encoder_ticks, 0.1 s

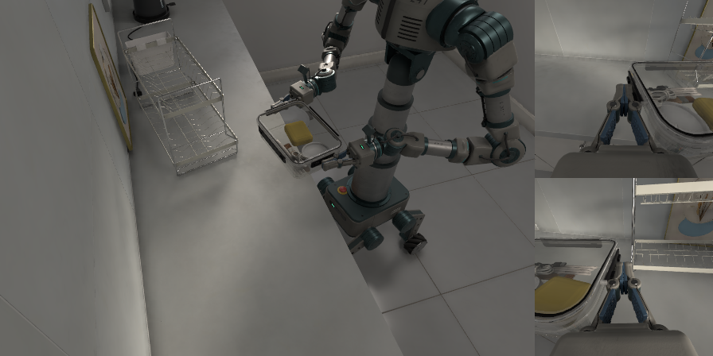R joints -11 29 -40 126 -62 -43 -106, 416 -120 940, 99 13 -8, 13 -99 0, 0. L joints -21 27 -24 127 -59 -28 -108, 416 172 940, 99 -13 -6, -13 -99 1, 0. Torso joints 426. Base. Camera 947 777 1778, -32 -58 -75, -87 49 0
1926,2378,1588,3481,1346,1561,841,0,1808,2351,1773,3494,1374,1727,822,0,426,0,0,2048

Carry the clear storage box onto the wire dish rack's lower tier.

1930,2371,1581,3480,1346,1562,833,0,1812,2348,1765,3495,1374,1728,816,0,426,-2,-7,2051
